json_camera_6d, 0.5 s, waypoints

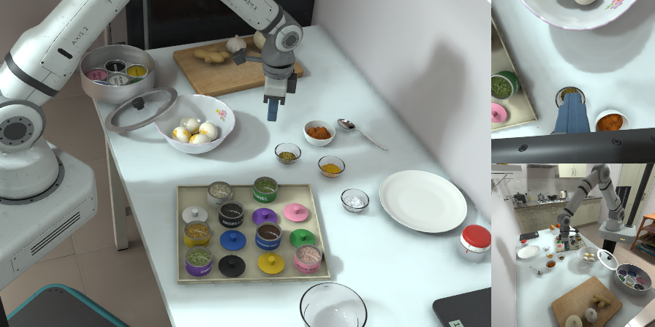R 62 -112 1557, -6 74 67, 9 -67 74, 0. Base. Camera 1086, 7 -74 -67
{"arm": {"position": [0.062, -0.112, 1.557], "rotation": [-0.994, -0.107, 0.022, 0.088, -0.668, 0.739], "gripper": 0.000}, "base": [0.000, 0.000, 0.000]}

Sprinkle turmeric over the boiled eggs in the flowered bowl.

{"arm": {"position": [-0.054, -0.149, 1.581], "rotation": [-0.994, -0.110, 0.018, 0.088, -0.668, 0.739], "gripper": 0.000}, "base": [0.000, 0.000, 0.000]}
